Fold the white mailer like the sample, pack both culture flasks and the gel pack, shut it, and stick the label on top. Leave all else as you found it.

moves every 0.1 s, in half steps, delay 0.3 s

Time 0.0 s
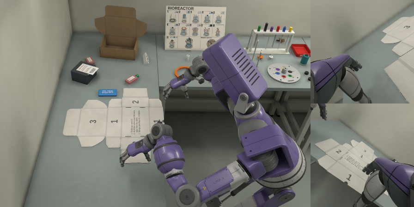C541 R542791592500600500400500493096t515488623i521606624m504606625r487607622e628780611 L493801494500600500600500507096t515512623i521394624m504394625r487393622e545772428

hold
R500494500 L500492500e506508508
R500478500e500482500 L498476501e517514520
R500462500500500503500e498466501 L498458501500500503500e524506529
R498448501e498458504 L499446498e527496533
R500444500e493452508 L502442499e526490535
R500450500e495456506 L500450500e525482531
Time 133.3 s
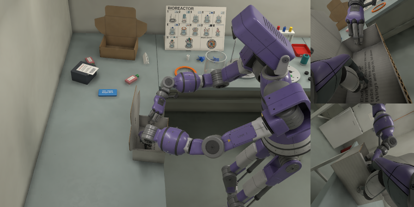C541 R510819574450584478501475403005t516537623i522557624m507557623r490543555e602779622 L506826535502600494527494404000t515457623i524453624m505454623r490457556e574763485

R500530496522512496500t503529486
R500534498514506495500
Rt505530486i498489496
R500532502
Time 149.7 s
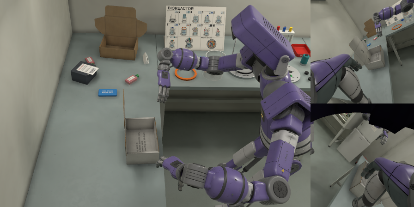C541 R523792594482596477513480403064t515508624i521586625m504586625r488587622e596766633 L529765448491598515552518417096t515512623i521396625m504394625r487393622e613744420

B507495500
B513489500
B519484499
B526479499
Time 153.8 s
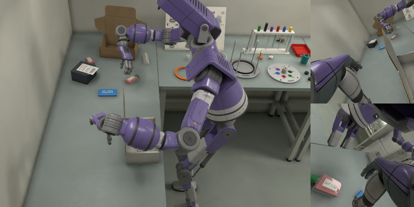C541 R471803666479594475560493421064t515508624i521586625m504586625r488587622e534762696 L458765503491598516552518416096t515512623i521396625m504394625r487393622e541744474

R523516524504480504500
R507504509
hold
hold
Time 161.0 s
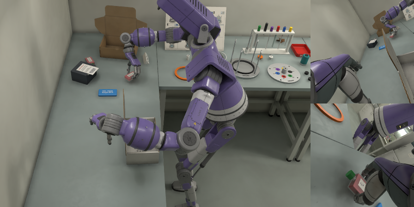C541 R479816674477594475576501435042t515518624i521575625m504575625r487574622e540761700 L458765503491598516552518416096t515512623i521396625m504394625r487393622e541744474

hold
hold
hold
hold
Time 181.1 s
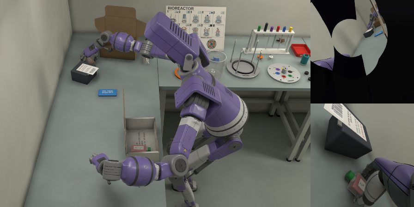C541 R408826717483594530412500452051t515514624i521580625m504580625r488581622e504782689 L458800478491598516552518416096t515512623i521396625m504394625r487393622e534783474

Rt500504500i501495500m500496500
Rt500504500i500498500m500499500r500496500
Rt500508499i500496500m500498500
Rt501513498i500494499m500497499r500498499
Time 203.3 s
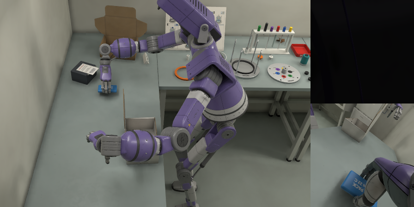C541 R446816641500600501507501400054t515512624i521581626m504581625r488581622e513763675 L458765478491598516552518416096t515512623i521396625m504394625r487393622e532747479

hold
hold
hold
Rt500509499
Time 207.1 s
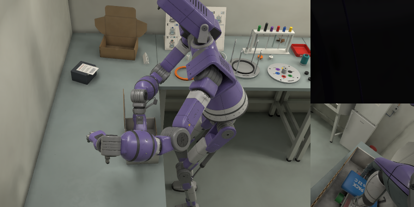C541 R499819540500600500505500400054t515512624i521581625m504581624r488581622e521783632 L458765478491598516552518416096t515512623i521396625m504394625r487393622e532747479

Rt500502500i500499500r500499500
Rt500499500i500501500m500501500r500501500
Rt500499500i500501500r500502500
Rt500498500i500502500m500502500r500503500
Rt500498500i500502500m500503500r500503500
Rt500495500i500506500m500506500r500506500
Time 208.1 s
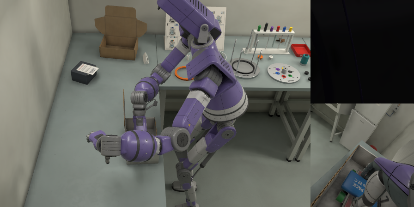C541 R499819540500600500505500400065t515507625i521587625m504587625r487587622e522783632 L458765478491598516552518416096t515512623i521396625m504394625r487393622e532747479

hold
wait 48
R500464500t500501500i500498500m500499500r500499500
R500428500t500507500i500492500m500493500r500493500
R500414500t500511500i500487500m500488500r500488500
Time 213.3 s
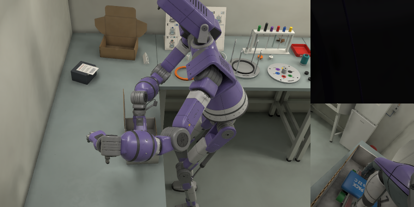C541 R499819540500600500505500400076t515501625i521592625m504593626r487593622e522783632 L458765478491598516552518416096t515512623i521396625m504394625r487393622e532747479

R502420500t500511500i500487500m500488500r500488500
R500418498t500510500i500488500m500488500r500488500e463468492
R500416500t500510500i500495500m500494500r500495500e451456495
R500410500t500508500i500495500m500494500r500495500e445446498
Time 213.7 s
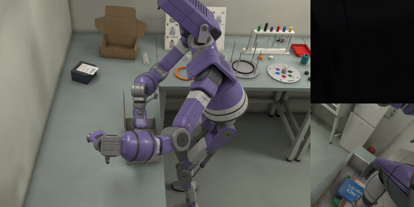C541 R499806541500600500505500400058t515509625i521582625m504583626r487583622e518780631 L458765478491598516552518416096t515512623i521396625m504394625r487393622e532747479

R500412500t500500499i500498500m500498500r500496500e447444495
R500444500t500504499i500494499m500495499e469464495
Rt500499500i501500500m500499500
R500498500t500505500i500499500m500499500
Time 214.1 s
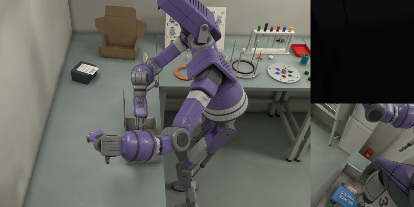C541 R499787540500600500505500400038t515520625i521573625m504574626r487575622e509772630 L458765478491598516552518416096t515512623i521396625m504394625r487393622e532747479

Rt500501500i500502500
Rt500503500i500499500m500499500
Rt500499500i500501500m501500500 B498502500
Rm501500500 B494506500
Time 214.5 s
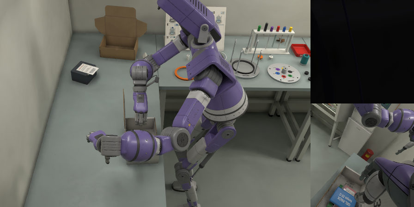C541 R499782540500600500505500400034t515522624i521571625m504572625r488572622e505767629 L458765478491598516552518416096t515512623i521396625m504394625r487393622e532747479

Rt500499500m500501500 B487512501
Rm499500500 L504500496500500500500 B480519501
B473525502
B469529502
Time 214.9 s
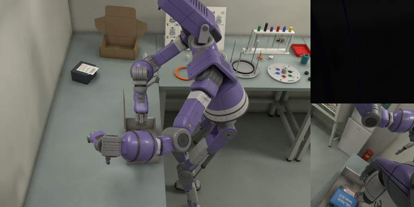C541 R500782539500600500505500400034t515522624i521571625m505571625r488572622e506767628 L460765476491598516552518416096t515512623i521396625m504394625r487393622e533747478

B465532502
B463534502
B462535502
B463535502
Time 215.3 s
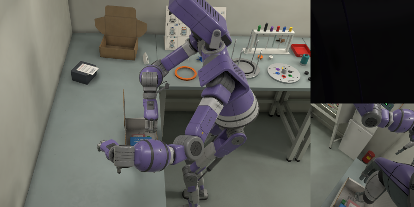C541 R513782528500600500506500400034t515522624i521572625m504571625r488572622e517767619 L473765465491598516552518417096t515512623i521396625m504394625r487393622e544747469

B465533502
B467530502
B472526502
B477521502
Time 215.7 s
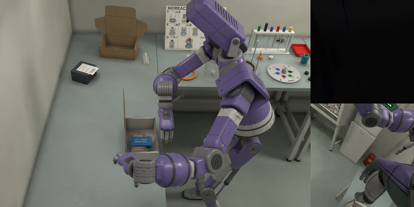C541 R530782513500600500506500400034t515522624i521572625m504571625r488572622e533767604 L490765449490598516553518417096t515512623i521396625m504394625r487393622e561747454

L498500502 B484515501
B491509500
hold
hold
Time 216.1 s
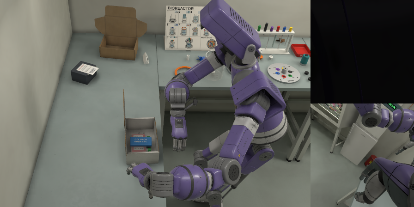C541 R542782502500600500507500400034t515522624i521572625m504571625r488572622e545767592 L503765438490598516553518417096t515512623i521396625m504394625r487393622e575747443

hold
hold
hold
hold
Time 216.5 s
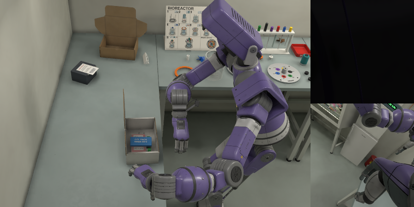C541 R543782501500600500507500400034t515522624i521572625m504571625r488572622e548767590 L503765438491598515553518417096t515512623i521396625m504394625r487393622e577747441

hold
hold
R481476514498514502500
R464450525496526504500
R455442532496530504500
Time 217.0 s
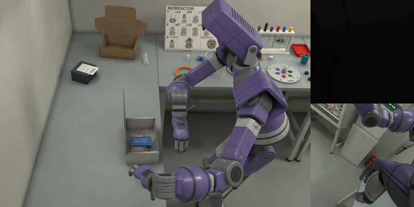C541 R543782501500600500507500400034t515522624i521572625m504571625r488572622e548767590 L503765438490598515553518417096t515512623i521396625m504394625r487393622e577747441

R455442532496532504500
R454440530496534504500e472462526
R454440530496532504500e467452531
R455440532496532504500e465444535
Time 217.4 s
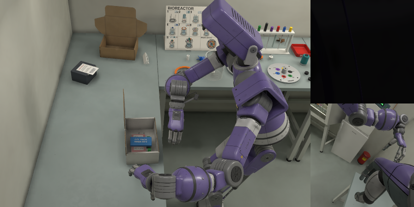C541 R535772506497600498489497401034t515522624i521572625m504571625r488572622e545765593 L503765438490598516553518417096t515512623i521396625m504394625r487393622e577747441

R455442532496532504500e469446533
R454442530496532504500e471438533
R454444530496532504500e476444528
R455448532494534505500e482452526
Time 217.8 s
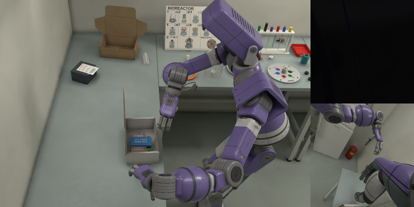C541 R526760513493600496466494406034t515522624i521572625m504571625r488572622e539756599 L503765438491598516553518417096t515512623i521396625m504394625r487393622e577747441

R453456532494534505500e486452529
R451466532494534505500e490460527
R453474532496534504500
R456486530496532504500
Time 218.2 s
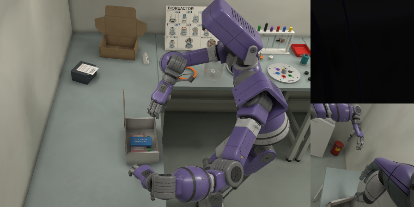C541 R516748519489599494444489418034t515522624i521572625m504571625r488572622e534744605 L503765438491598516553518417096t515512623i521396625m504394625r487393622e577747441

R458488526496530504500
R458496526496528504500
R456498528496530504500
R456504528496530504500
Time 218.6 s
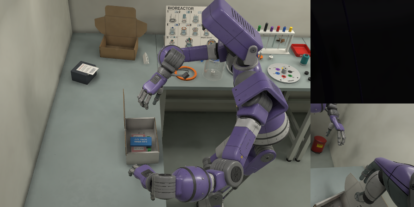C541 R506743526485599494427485434034t515522624i521572625m504571625r488572622e533738609 L503765438490598516553518417096t515512623i521396625m504394625r487393622e577747441

R454506528494532505500
R454508528494532505500
R456508528496530504500
R454508528496532504500
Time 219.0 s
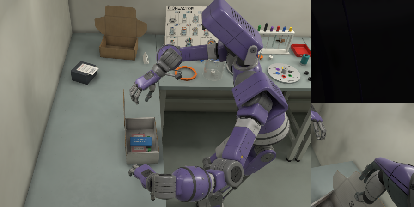C541 R496743532481598495414480453034t515522624i521572625m504571625r488572622e533738611 L503765438490598516553518417096t515512623i521396625m504394625r487393622e577747441

R454508528494532505500
R456508528494532505500
R458508528496530504500
R475504516498518502500
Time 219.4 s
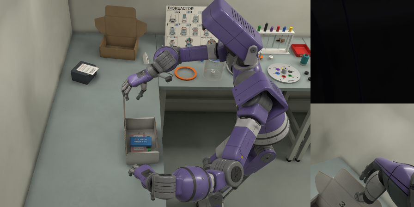C541 R486745538477597496406477475034t515522624i521572625m504571625r488572622e533739612 L503765438490598515553518417096t515512623i521396625m504394625r487393622e577747441

R490502505
hold
hold
hold
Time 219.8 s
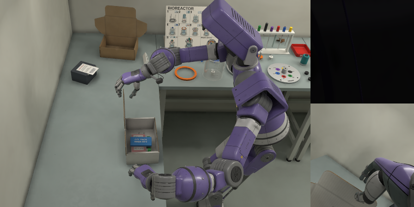C541 R479746542475597498404474492034t515522624i521572625m504571625r488572622e533740611 L503765438490598515553518417096t515512623i521396625m504394625r487393622e577747441

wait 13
R493524491500502500500m500499500r500499500
R488546481t500504500i500496500m500495500r500495500e503516490
R488552483500502502500r500495500e506520495
R493544493500502504500t500504500i500496500m500495500r500495500
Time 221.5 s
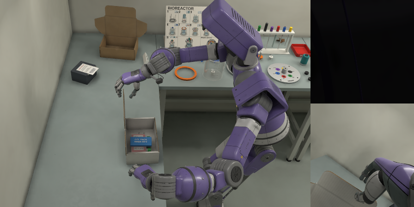C541 R479746542474597498404474492034t515522624i521572625m504571625r488572622e533740611 L503765438490598515553518417096t515512623i521396625m504394625r487393622e577747441

R498526498t500503500i500496500m500495500r500495500
Rt500503500i500496500m500495500r500495500
Rt500503500i500496500m500495500r500494500
Rt500504500i500496500m500494500r500494500
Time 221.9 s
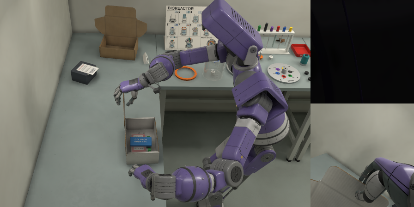C541 R477756539473596498404473493025t515526624i521567625m504565625r488566622e534744609 L503765438490598515553518417096t515512623i521396625m504394625r487393622e577747441

Rt500504500i500496500m500494500r500494500
R500500500500500502500t500504500i500496500m500494499r500494500
R504504502499500506500t500504500i500496500m500494499r500494500
R510508501499500512500t500504500i500496500m500495500r500495500
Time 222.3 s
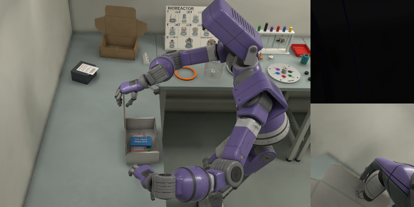C541 R477757539473596498404473493015t515530624i521562625m504558626r488559622e535744610 L503765438490598515553518417096t515512623i521396625m504394625r487393622e577747441

R516508503500500520500t500504500i500496500
R524510502498500526500t499499500i500496500r500499499
R530512501497500530500i500495500m501500500
R534516501499500530500i500495500
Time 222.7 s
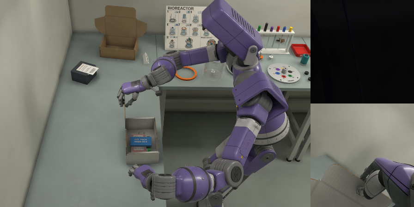C541 R478757539466594498406466493005t515535624i521557625m503552625r487552622e535746611 L503765438490598516553518417096t515512623i521396625m504394625r487393622e577747441

R536516503499500532500t501513497i500495498m501496498r501498499
R538518503497500532500t503526490i499490494m500492496r501497499e518526521
R536522501497500532500t504533484i499485491m500490494r501495498
R532524501499500532500t504530485m501489494r501494497
